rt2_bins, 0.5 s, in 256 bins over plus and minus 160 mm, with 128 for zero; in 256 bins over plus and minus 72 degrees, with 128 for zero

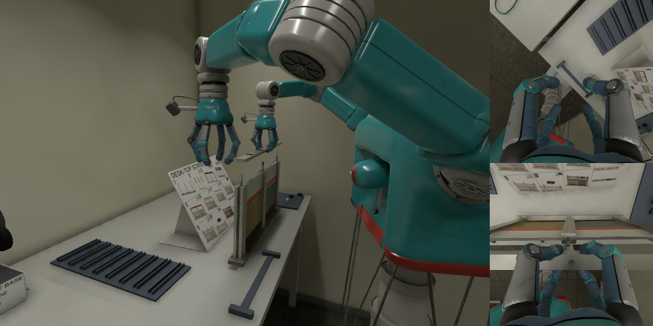R 428 -285 338, 1 0 -100, -83 -56 -1, 35, tips 0 -24 122, 25 0 122, 0 24 122, -25 0 122. L 499 152 372, 0 0 -100, 99 -11 0, 50, tips 0 32 123, 32 0 123, 0 -32 123, -32 0 123. Base. Camera 335 708 477, 16 -97 -19, -98 -17 3

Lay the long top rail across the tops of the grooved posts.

0 128 130 119 128 128 128 214 128 127 129 128 127 128 128 129 129 128 127 128 128 128 128 128 128 128 154 128 128 128 128 128 128 128 128 128 128 128 128 128 128 128
